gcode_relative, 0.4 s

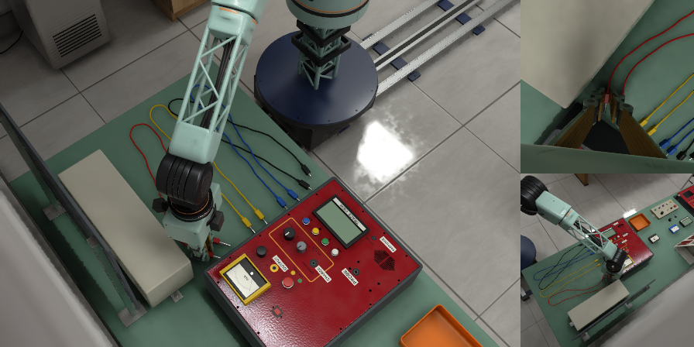R 921 554 28, -2 2 -100, -85 -53 1, 12. Base. Camera 1180 1069 1356, -32 -39 -87, -78 63 1

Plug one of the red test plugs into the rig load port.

G91 G1 X0.5 Y-1.9 Z3.9 A0.0 B0.0 C0.0 S0.1
